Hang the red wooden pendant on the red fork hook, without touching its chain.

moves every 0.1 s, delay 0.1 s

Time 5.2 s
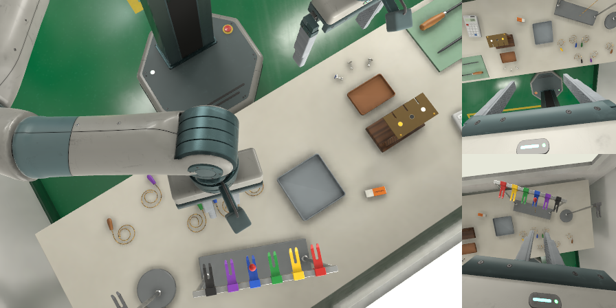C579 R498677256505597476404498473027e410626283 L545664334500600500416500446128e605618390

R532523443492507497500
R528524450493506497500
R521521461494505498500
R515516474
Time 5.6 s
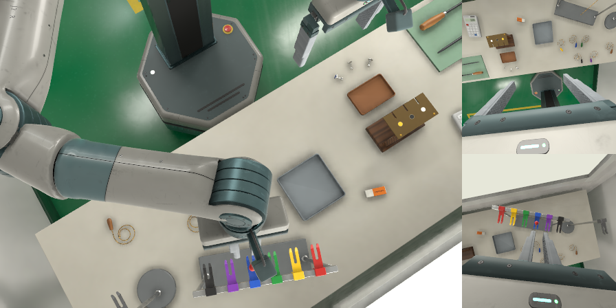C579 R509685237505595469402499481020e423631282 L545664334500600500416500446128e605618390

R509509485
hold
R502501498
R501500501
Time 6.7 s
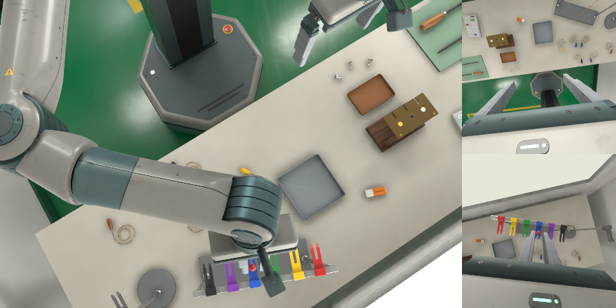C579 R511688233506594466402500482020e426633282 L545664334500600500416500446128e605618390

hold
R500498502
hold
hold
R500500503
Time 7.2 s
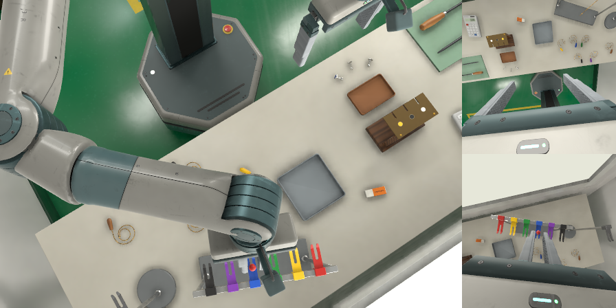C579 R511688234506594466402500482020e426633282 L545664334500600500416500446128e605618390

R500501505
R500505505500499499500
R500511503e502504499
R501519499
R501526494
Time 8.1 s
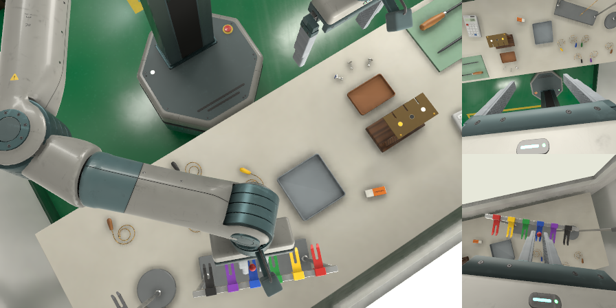C579 R512699232507594467402500481020e426638281 L545664334500600500416500446128e605618390

R502509498
R503504501
R504501502
R504499502
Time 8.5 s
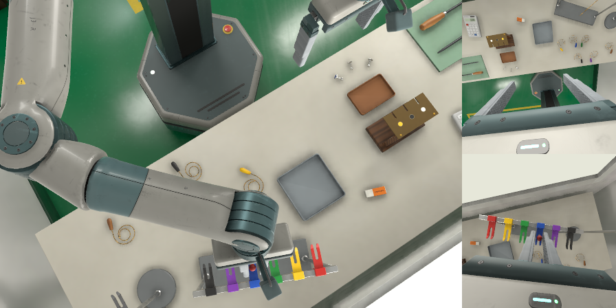C579 R512703230507594467402500481020e427640281 L545664334500600500416500446128e605618390

R502499502
R499499501
R497499501
R495499501
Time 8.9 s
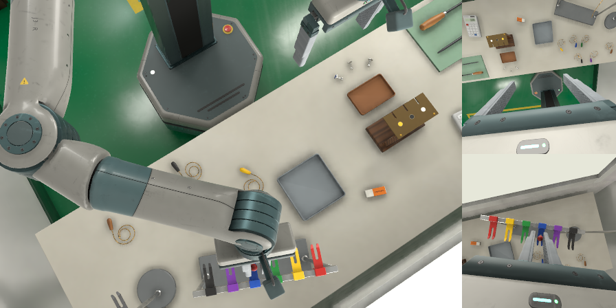C579 R513703230507594467402500481020e427640281 L545664334500600500416500446128e605618390

hold
hold
hold
R500498501500500500480
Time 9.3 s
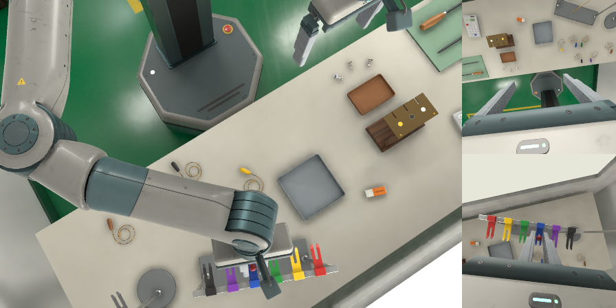C579 R512703230507594467402500481020e427640281 L545664334500600500416500446128e605618390

hold
hold
hold
hold
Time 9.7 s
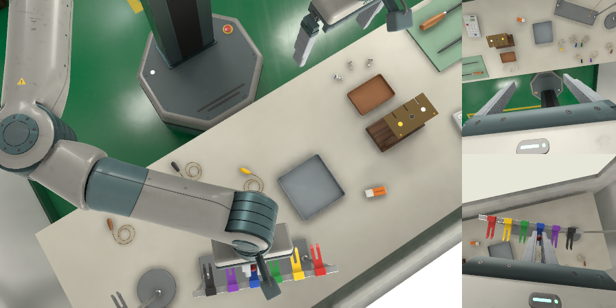C579 R512703230507594467402500481012e427640281 L545664334500600500416500446128e605618390

hold
hold
hold
hold
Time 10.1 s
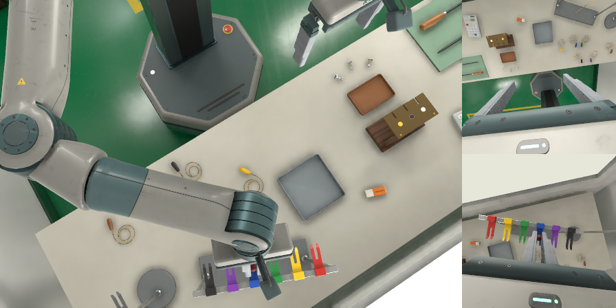C579 R512703230507594467402500481012e427640281 L545664334500600500416500446128e605618390

hold
hold
hold
hold
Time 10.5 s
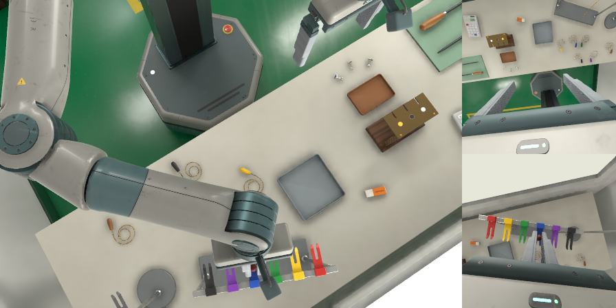C579 R512703230507594467402500481012e427640281 L545664334500600500416500446128e605618390

R500496502
R500493502
R499491505
R498492508
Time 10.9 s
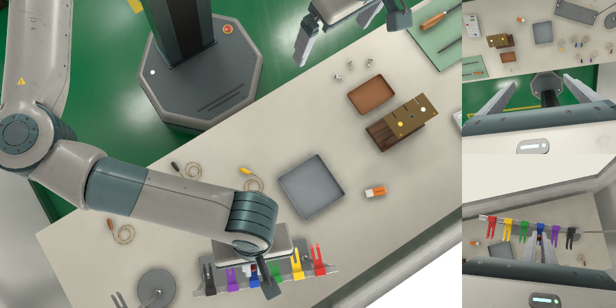C579 R512702230507594467402500481012e427639281 L545664334500600500416500446128e605618390

R497494516
R496496522
R497497527
R499498528
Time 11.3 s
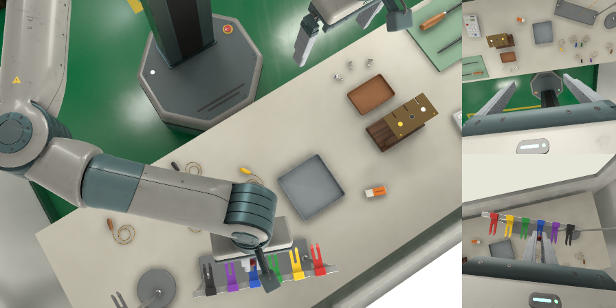C579 R512701234507594466402500481012e425638281 L545664334500600500416500446128e605618390

R508499525
R518499520
R530499515
R538499513
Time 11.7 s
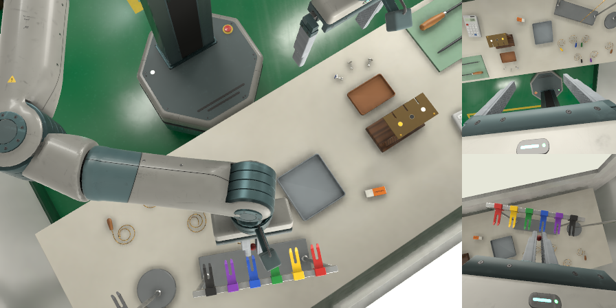C579 R514700242507594467402501481012e427638281 L544664334500600500416500446128e605618390

R543499511
R545499511
R546499511499500500500
R545499511
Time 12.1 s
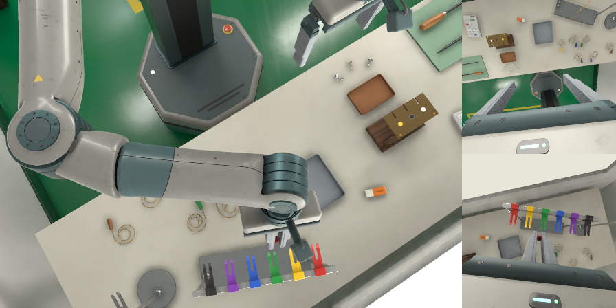C579 R527701245506594467402500481012e440638283 L545664334500600500416500446128e605618390

R542499509
R537499507
R528499502
R519499496
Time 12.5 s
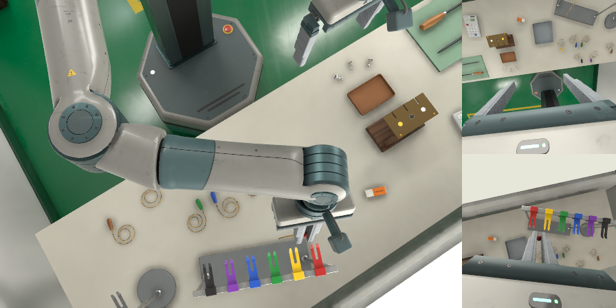C579 R538701247506594467402500481012e450638285 L545664334500600500416500446128e605618390

R511498488
R507499482
R505499478
R504500478
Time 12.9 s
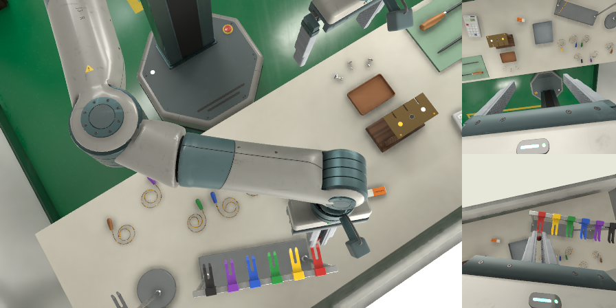C579 R544701244506594467402500481012e456638287 L545664334500600500416500446128e605618390

R503502483
R502504488
R500505493
R500505497
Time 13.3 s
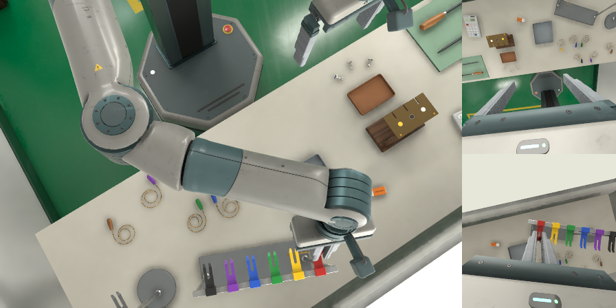C579 R545701238506594467402500481012e459639288 L545664334500600500416500446128e605618390

hold
hold
hold
hold
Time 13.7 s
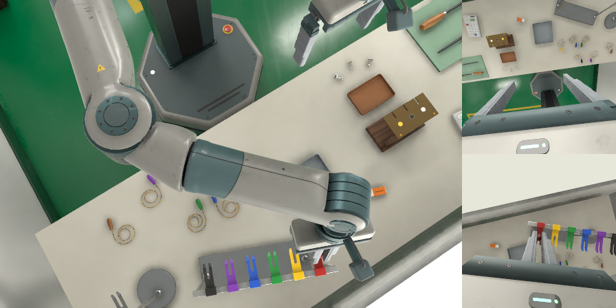C579 R545703237507594466402500481012e460640288 L545664334500600500416500446128e605618390

hold
hold
hold
hold
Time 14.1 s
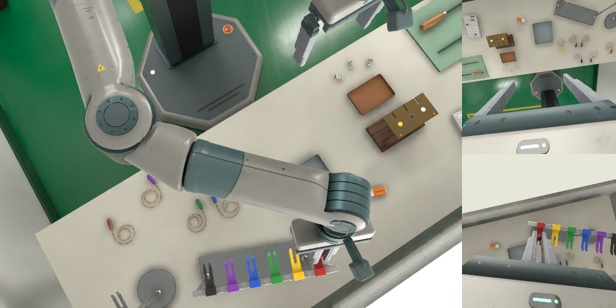C579 R545703237507594466402500481012e460640288 L545664334500600500416500446128e605618390

hold
hold
hold
hold
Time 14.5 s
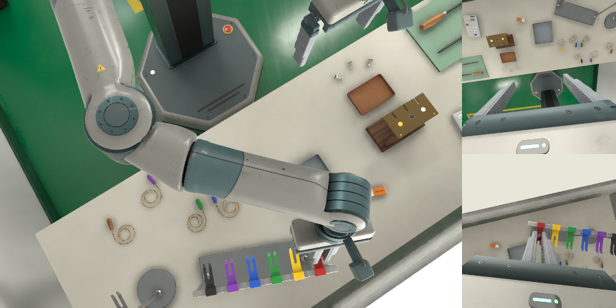C579 R545703237507594466402500481012e460640288 L545664334500600500416500446128e605618390

hold
hold
hold
hold
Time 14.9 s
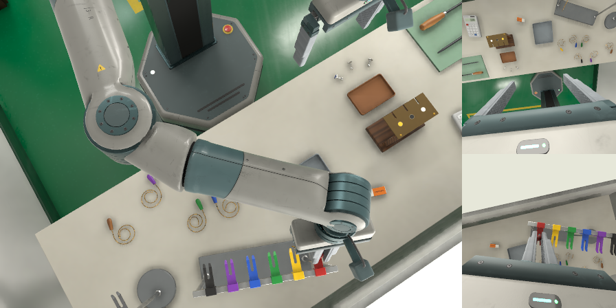C579 R545703237507594466402500481012e460640288 L545664334500600500416500446128e605618390

hold
hold
hold
hold
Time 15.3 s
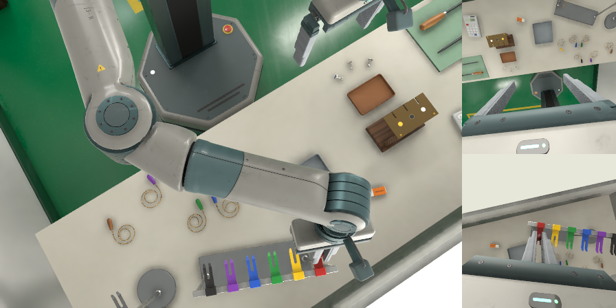C579 R545703237507594466402500481012e460640288 L545664334500600500416500446128e605618390

hold
hold
hold
hold
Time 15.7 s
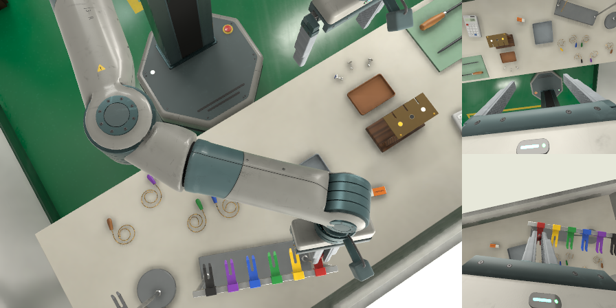C579 R545703237507594466402500481012e460640288 L545664334500600500416500446128e605618390

hold
hold
hold
hold
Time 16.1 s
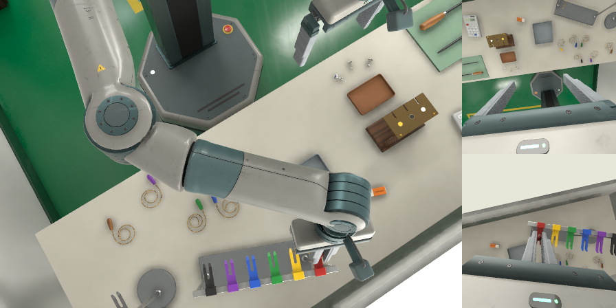C579 R545703237507594466402500481012e460640288 L545664334500600500416500446128e605618390

hold
hold
hold
hold
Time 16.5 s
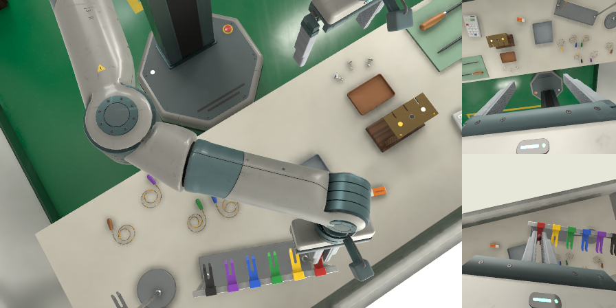C579 R545703237507594466402500481012e460640288 L545664334500600500416500446128e605618390

hold
R499499502500500500523
hold
hold
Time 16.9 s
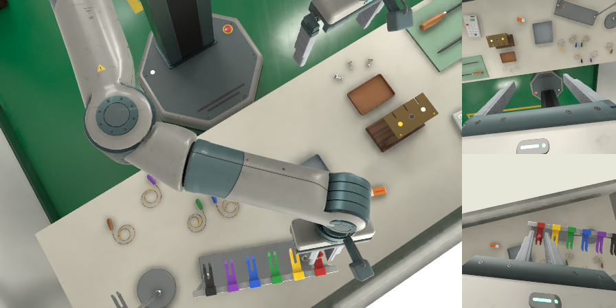C579 R545703237507594466402500481035e460640288 L545664334500600500416500446128e605618390

R499499501
R499497501
R498493503
R498486506500500500505
R497475511
R497465516500500500532
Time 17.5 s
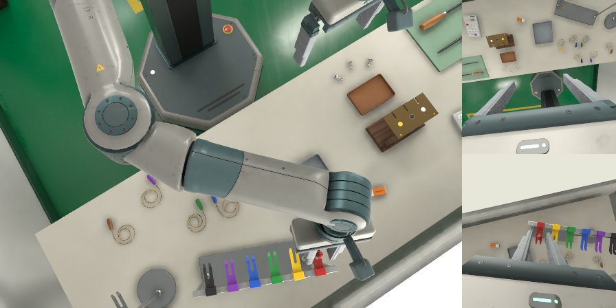C579 R545701238506594466402500481040e459638288 L545664334500600500416500446128e605618390

R496457521
R495454525500500500540
R494454527500500500540
R494459527500500500526
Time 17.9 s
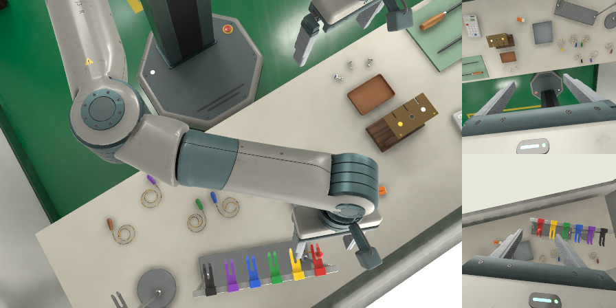C579 R544690243507594466402500481102e457633288 L545664334500600500416500446128e605618390

R495468522
R497477516
hold
R499493505
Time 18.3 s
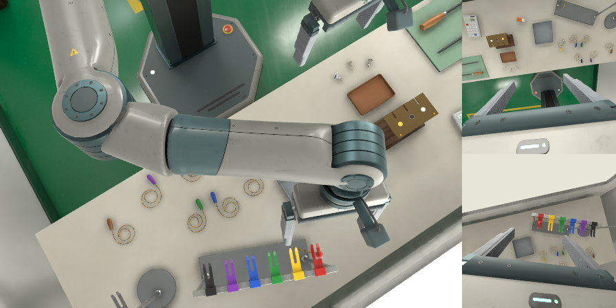C579 R543679250507594466402500481128e455626288 L545664334500600500416500446128e605618390

hold
hold
hold
hold
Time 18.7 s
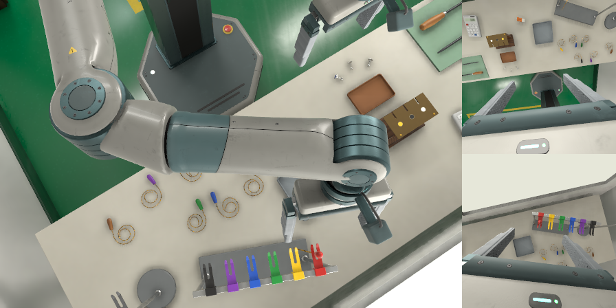C579 R543678251507594466402500481128e455626288 L545664334500600500416500446128e605618390

hold
hold
R499499501
hold
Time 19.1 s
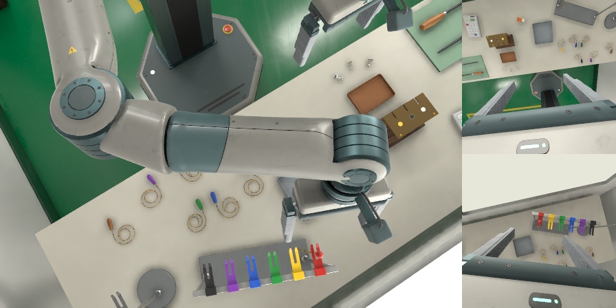C579 R543678251507594466402500481128e455626288 L545664334500600500416500446128e605618390

hold
hold
hold
hold
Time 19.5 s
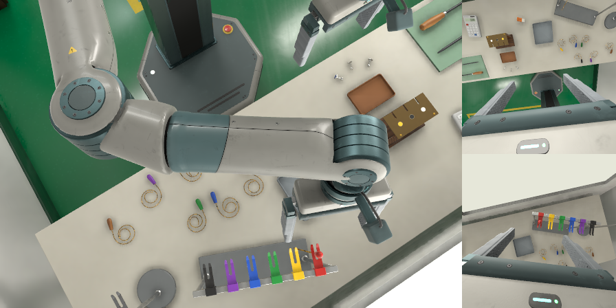C579 R543678251507594466402500481128e455626288 L545664334500600500416500446128e605618390

done
